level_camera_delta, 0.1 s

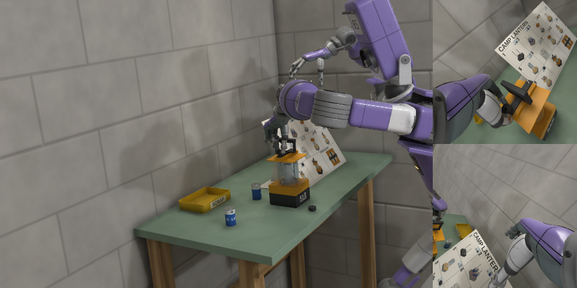R 323 252 1970, -34 94 1, -94 -34 2, 96, tips 15 -12 123, 21 106 124, 4 106 125, -13 107 122. L 168 441 1673, 0 100 0, 46 0 -89, 12, tips 14 -27 125, 15 -65 125, 7 -44 74, -10 -40 65. Base. Camera 643, -2 23 97, 99 11 0

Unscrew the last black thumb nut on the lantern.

R500500500t500500500i500500500r500500500 L500500500500455500488t503487496i502510496m500500498r500500498 B500500500
